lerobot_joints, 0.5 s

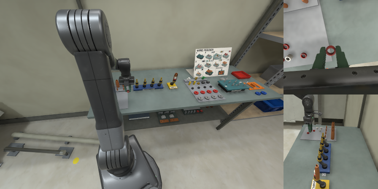R joints 21 29 92 0 59 6, 453 -223 105, 1 1 -100, -47 -88 -1, 22. Torso joints 431. Base. Camera -98 -41 620, 62 -35 -70, -49 -87 0
{"j1.pos": 21.5, "j2.pos": 28.6, "j3.pos": 92.3, "j4.pos": 0.5, "j5.pos": 58.8, "j6.pos": 6.1, "grip.pos": 20, "t1.pos": 431.3, "forward.pos": 0.0, "left.pos": 0.0, "turn_left.pos": 0.0}

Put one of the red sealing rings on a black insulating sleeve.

{"j1.pos": 34.2, "j2.pos": 33.4, "j3.pos": 78.1, "j4.pos": -0.1, "j5.pos": 68.4, "j6.pos": 2.6, "grip.pos": 0, "t1.pos": 431.3, "forward.pos": 0.0, "left.pos": 0.1, "turn_left.pos": 0.0}
